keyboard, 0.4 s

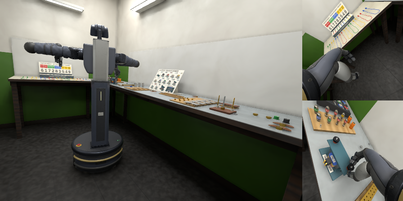R -505 97 2061, 0 100 1, 19 -1 98, 27, tips 15 26 124, 23 67 125, 6 67 125, -9 41 58, -22 41 53. L -1063 -2 1672, 0 100 0, 54 0 -84, 42, tips 15 -18 125, 24 -75 125, 6 -76 125, -10 -40 66, -21 -39 59. Base. Camera 1025, 2 19 98, 100 -8 0

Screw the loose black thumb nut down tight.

R> a1 q43 ring 0 -2 6 little 2 -2 4 L> x1
